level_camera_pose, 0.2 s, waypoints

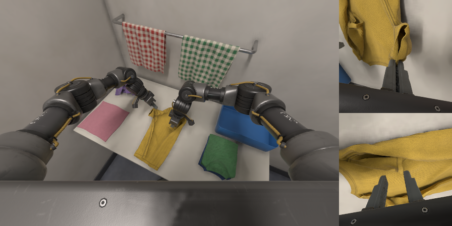R 27 677 381, -17 98 8, -43 0 -91, 31. L -93 659 494, 45 89 -1, -61 31 73, 2. Base. Head 0 56. Camera 759, 0 83 56, 100 0 0
R507669345483598508457500409031 L477665374545589499439531573002 B500500500 E500500

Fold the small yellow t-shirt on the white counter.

R506669346484598507458500409031 L476665375546589501435533568000
